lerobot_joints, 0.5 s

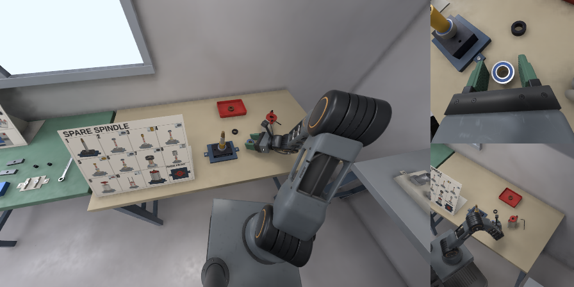R joints 19 31 126 83 60 27, 469 31 39, 37 78 -50, 90 -43 0, 57. Torso joints 465. Base. Head 5 54. Camera 12 173 633, 58 5 -81, 9 -100 0
{"j1.pos": 18.8, "j2.pos": 31.1, "j3.pos": 125.6, "j4.pos": 83.0, "j5.pos": 59.8, "j6.pos": 27.1, "grip.pos": 61, "t1.pos": 464.9, "forward.pos": 0.0, "left.pos": 0.0, "turn_left.pos": 0.0, "pan.pos": 5.2, "tilt.pos": 54.2}

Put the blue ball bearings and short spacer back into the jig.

{"j1.pos": 18.8, "j2.pos": 33.6, "j3.pos": 125.3, "j4.pos": 84.3, "j5.pos": 59.6, "j6.pos": 24.6, "grip.pos": 34, "t1.pos": 464.9, "forward.pos": 0.0, "left.pos": 0.0, "turn_left.pos": 0.0, "pan.pos": 5.1, "tilt.pos": 54.2}
